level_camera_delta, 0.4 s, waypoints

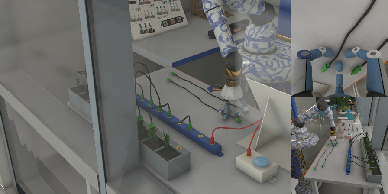R 312 1011 1703, 0 100 0, 77 0 64, 30, tips 0 -25 133, 19 11 132, -19 11 132. Base. Camera 1013, -2 47 88, 100 5 0

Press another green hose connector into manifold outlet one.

R506477482504504504506t500498499i503502501m496502501 B500500500
